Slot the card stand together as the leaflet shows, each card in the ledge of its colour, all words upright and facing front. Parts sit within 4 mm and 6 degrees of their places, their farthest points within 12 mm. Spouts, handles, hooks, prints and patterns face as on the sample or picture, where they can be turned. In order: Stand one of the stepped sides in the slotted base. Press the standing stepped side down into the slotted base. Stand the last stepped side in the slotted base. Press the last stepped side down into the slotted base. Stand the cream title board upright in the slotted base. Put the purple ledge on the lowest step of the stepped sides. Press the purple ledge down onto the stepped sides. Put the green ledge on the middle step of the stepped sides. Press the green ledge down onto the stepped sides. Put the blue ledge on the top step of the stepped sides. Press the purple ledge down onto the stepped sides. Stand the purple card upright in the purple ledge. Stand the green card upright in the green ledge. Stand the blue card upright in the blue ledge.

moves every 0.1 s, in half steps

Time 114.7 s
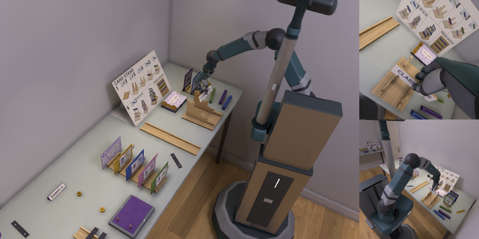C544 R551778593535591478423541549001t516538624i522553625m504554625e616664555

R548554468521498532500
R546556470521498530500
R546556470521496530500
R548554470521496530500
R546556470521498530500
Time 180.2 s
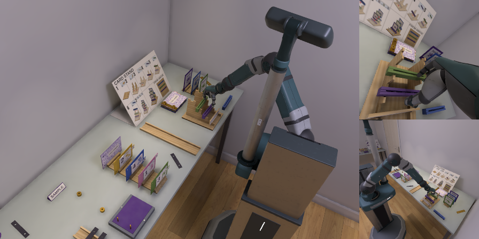C544 R557790591499600501451499587044t516503625i518580626m507544575e604673516

R500468500i498509499
R500484500i498509499
R500494500
R500498500
hold
hold
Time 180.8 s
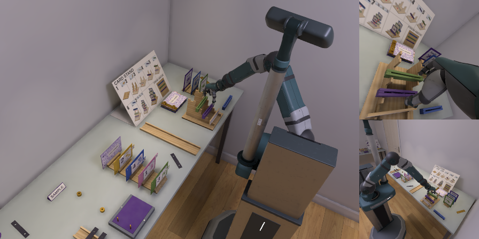C544 R557786591500600500450500587049t516503625i515590625m507544575e605671515

hold
R492510486500498500500
R484520473498496500500
R485526471498494500500
R489524480500496500500
R494522489
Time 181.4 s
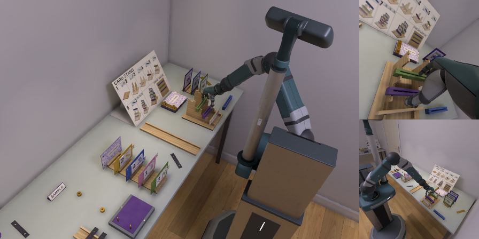C544 R555791586500600500448500585049t516503625i515590625m507544575e603672515

R497520495
R498518500
R500512500
R500510500
R500512500i500501500
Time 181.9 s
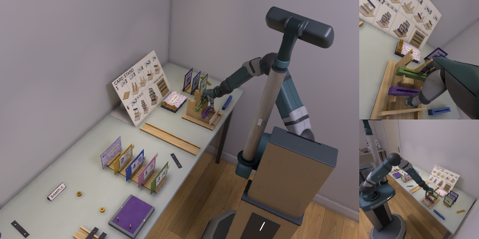C544 R554794586499600500448499585048t516503625i515589625m507544575e602673516

R500514500
R502516498i500502500
Ri500503500
hold
hold
R502518500
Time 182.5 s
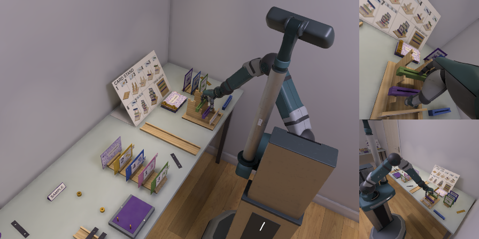C544 R554794586499600502448498585049t516503625i515589625m507544575e602674516

R504522499
R505526497i501503501
R505528497
R504530499
R504532499
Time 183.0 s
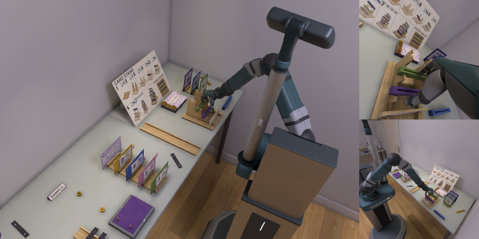C544 R554794586497600503448496585049t516503625i514591626m507544575e602674516

hold
R502534498
hold
Ri502501500
hold
Ri502500500
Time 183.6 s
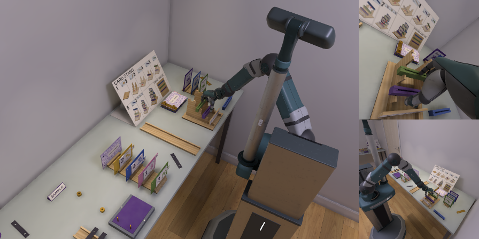C544 R554795585497600505448494585050t515503625i514591625m507544575e602674516

hold
R502532498
R501532496i503499501
R501532494
R499532494
R497532491
R495532491i503497501
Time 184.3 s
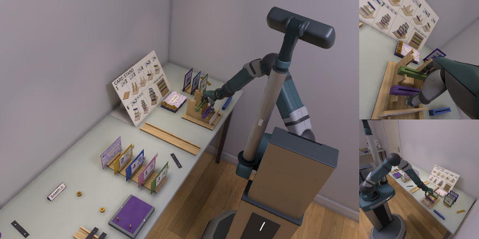C544 R554795585496600505448494585051t515503625i514594625m507544575e602674516

R495532491487498492500i504496501
Ri504494502
hold
Ri505492502
hold
Ri505491501
Ri505491501
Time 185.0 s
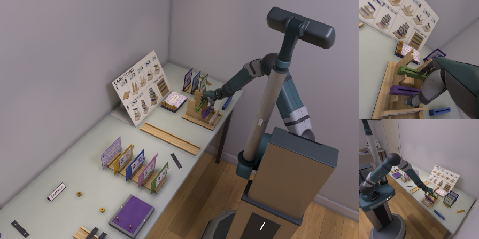C544 R554795585496600504448494585050t515503625i514593625m507544575e602673516

Ri505491501
Ri505491502
hold
Ri504491502
Ri503491501
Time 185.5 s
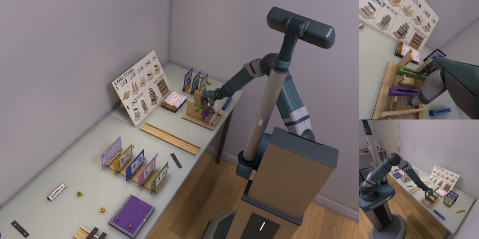C544 R554795585496600504448494585049t516503625i516591626m507544575e602673516

R497524495
R496512499i503491501
R496498501
R496484499
R497470495
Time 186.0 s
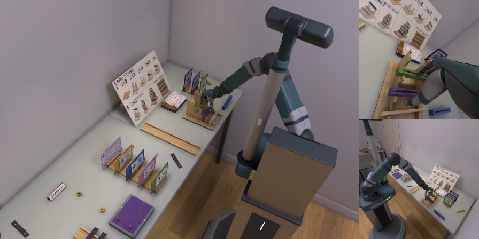C544 R553792585499600500447500585045t516503625i519583626m507544575e602673515

R500458498i498504500
R500464500i497507499
R500478500i497507499
R500490500500500500500
hold
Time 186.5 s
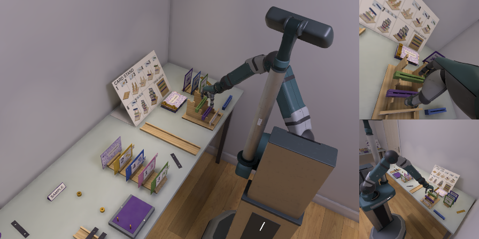C544 R553786584500600499447501585049t516503625i516590626m507544575e604669511

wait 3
R500500500
Ri500501500m500500501
Rt499496500i501505500m499501513
Rt499491500i503511500m498514534
Rt500489499i505512499m498545546
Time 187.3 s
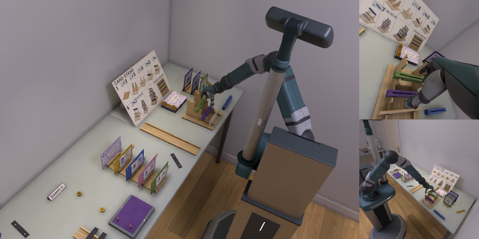C544 R553786585500600499447500585063t515496625i517600626m505550601e604669511

Rt500490498i504506499m499553534
Ri503504499m500542515
Rt500496499m500523502
Rm500512500
hold
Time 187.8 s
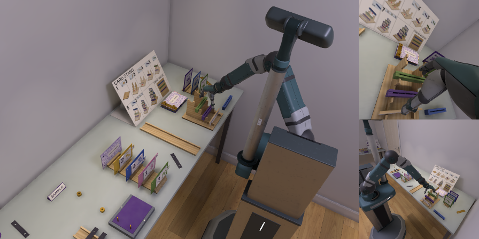C544 R553786585500600499447500585096t515488623i521605624m504604626e604669511

hold
hold
R506502503t500502501i500499501m500499500
R528506525505500497500t500517502i500488501m500488500
R554512550508498491500i500487501
R570516565510498490500t500512500i500487500m500489500
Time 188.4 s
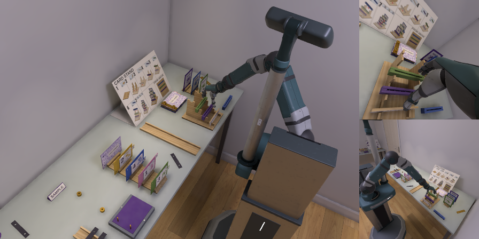C544 R558787590502600502447500585082t515499625i521595626m504596625e605670514

R574518566510498488500i500489500m500488500
R572518566510496488500i500488500m500488500
R574516566508496487500t500502498i500488500m500488500
R573516568508498487500t500510500i500490500m500489500
R574518566508496487500t500512500i500495500m500495500
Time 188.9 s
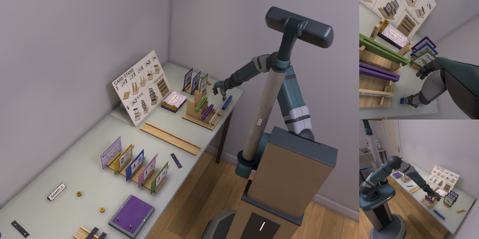C544 R575791605512599509445499583059t515506624i521578625m504581626e611676523

R574518566510496488500t500511500i500497500m500496500
R572518564508496487500t500501500i500497500
R563524556506496489500t501505499i500494499m500495499
R551530544506496491500t500502500i500499500m500499500
R530540526505498495500t501508499i500497499m500497499
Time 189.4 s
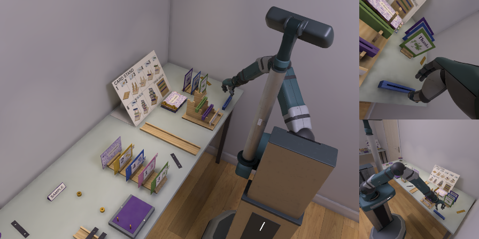C544 R592796621522596516442500582040t515517624i521571625m504574625e617684531

R512542510t500501500i500503500m500501500
R504530501
R502512498500500500500
hold
R500498500
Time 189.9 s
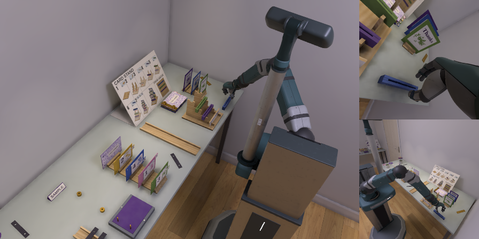C544 R595803623524596517442500581039t515519624i521574625m504574625e617688533

hold
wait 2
R500526500
R500550500
R498558500
R498548500
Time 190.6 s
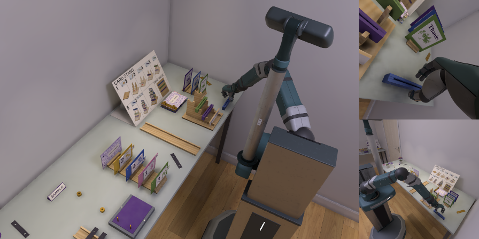C544 R594811623524596517442500581039t515519624i521574625m504574625e616693536

R500536498
R500530498
R500516500
hold
hold
hold
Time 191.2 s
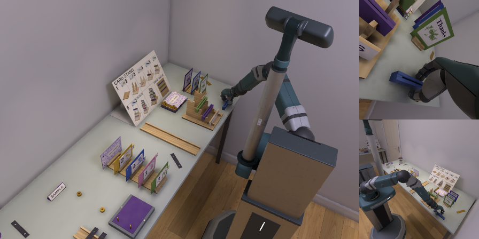C544 R594817623524596517442500581039t515519624i521574625m504574625e616698538

hold
Rt500504500i500496500m500495500
R500500500
Rt500504500
Rt500503500i500496500m500495500
Rt500503500
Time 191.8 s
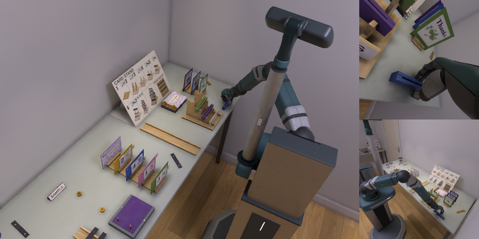C544 R594817623524596517442500581029t516524624i521568625m504568625e616698538

Rt500503500i500496500m500495500
Rt499503500i500496500m500495500
Rt499503500m500495500
Rt500504500i500496500m500495500
Rt500499500i500496500m500501500
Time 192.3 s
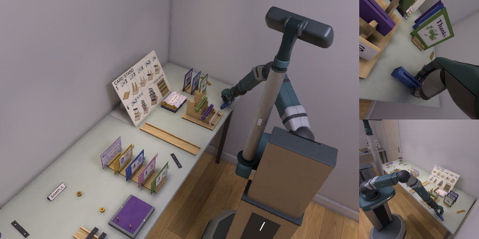C544 R594817623524596517442500581020t515527624i521564625m504562626e616698538

Ri500496500
Ri500496500
Ri500496500
Ri500496500
Ri500496500
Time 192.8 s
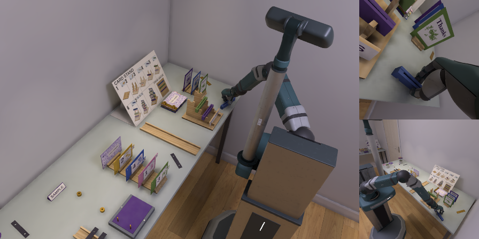C544 R594817623524596517442500581020t515526624i521557625m504564625e616698538

Ri500495500
Rt500503500i500499500m500499500
Rt501510498i500497498m500497499
Rt502516496i499493496m500495498
Rt502516496i499491496
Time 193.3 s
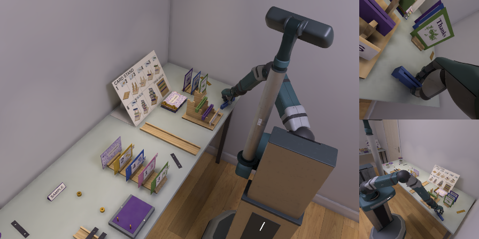C544 R594817623524596517442500581015t515529624i521557625m504561624e616698538

Ri499488496m500496499
hold
hold
hold
R500494500
R500486500
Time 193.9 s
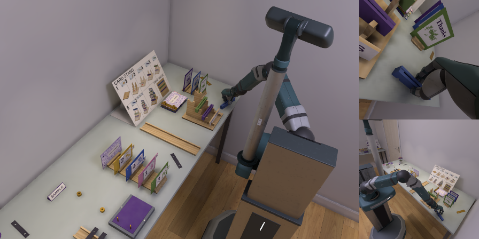C544 R594817623524596517442500581014t515529624i521556626m504560625e616697538

R500472500
R502462500
R502456500
R500458498
R500470500
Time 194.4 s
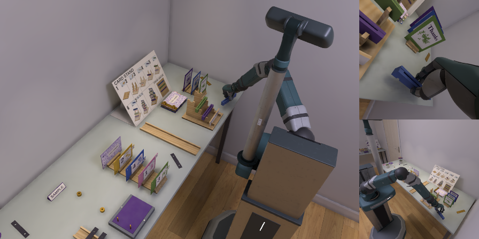C544 R594808623524596518442500581014t515529624i521556626m504560625e616691535

R500484500
hold
hold
hold
hold
R488464498500498500500
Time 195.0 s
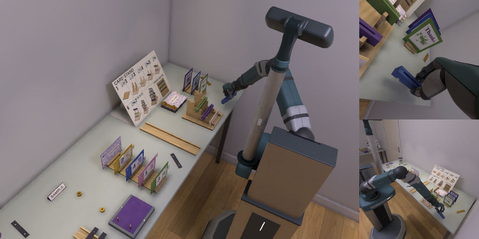C544 R594806623524596518442500581014t515529624i521556626m504560625e617690534

R472430495500496500500
R447420489502492502500
R426436485502490502500
R413446485502488502500
R411448484502488502500
